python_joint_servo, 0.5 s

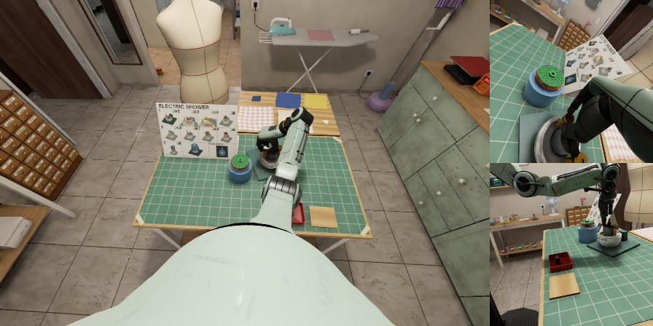R joints 17 42 56 37 -95 -82, 719 -72 1004, -1 0 -100, 35 94 -1, 13, tips 20 33 148, 21 76 151, 8 53 89, -13 48 80. Torso joints 780. Camera 103 4 1750, 58 3 -81, 5 -100 0
arm.servo_j([0.304, 0.739, 0.985, 0.643, -1.665, -1.436])
arm.gripper.move(0.013)
arm.move_thumb(0.020, 0.033, 0.148)
arm.move_index(0.021, 0.076, 0.151)
arm.move_middle(0.008, 0.053, 0.089)
arm.move_ring(-0.013, 0.048, 0.080)
torso.move(0.780)

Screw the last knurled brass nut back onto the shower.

arm.servo_j([0.300, 0.612, 1.217, 0.587, -1.562, -1.106])
arm.gripper.move(0.000)
arm.move_thumb(0.020, 0.041, 0.147)
arm.move_index(0.021, 0.069, 0.148)
arm.move_middle(0.008, 0.053, 0.087)
arm.move_ring(-0.013, 0.048, 0.077)
